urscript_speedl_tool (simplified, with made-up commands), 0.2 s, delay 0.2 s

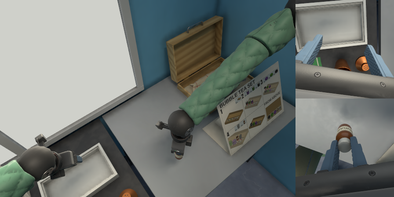R 54 775 336, 0 100 0, 28 0 96, 23. L -364 672 252, -10 94 33, 96 0 29, 81. Base. Camera 955, -8 78 62, 99 10 0

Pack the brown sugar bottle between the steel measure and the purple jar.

right: speedl(in_tool([-0.042, 0.225, -0.008, -0.02, 0.01, 0.00]), a=5)
right: rq_move(255)
left: speedl(in_tool([-0.001, -0.002, 0.001, 0.00, 0.00, 0.00]), a=5)
left: rq_move(67)
set_base([0.000, 0.000, 0.00])
